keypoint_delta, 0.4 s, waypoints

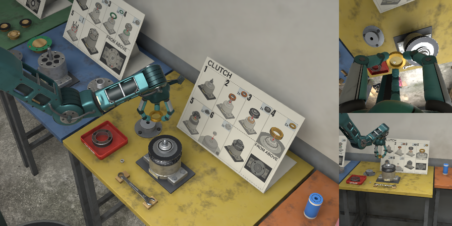R -43 1169 1116, 0 100 1, -5 1 -100, 40, tips 0 -25 152, 25 14 152, -27 15 152. Camera 2177, 0 72 69, 100 0 0

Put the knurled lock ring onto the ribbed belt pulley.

R528504418488500484507500515t500514495i481489491m520488491
